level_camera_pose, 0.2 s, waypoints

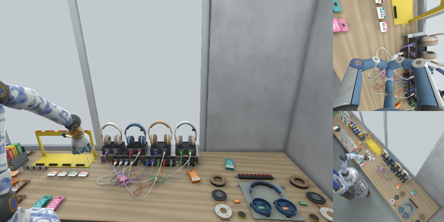R -488 524 865, -14 89 44, 69 -24 69, 2, tips 0 -10 132, 7 3 129, -7 6 133. Base. Camera 784, -1 33 94, 100 4 0
R378631466486589544569476569002t500500500i500500500m500500500 B500500500

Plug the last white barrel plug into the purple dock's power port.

R389636473498584554583471547000t500504497i498499499m506494495
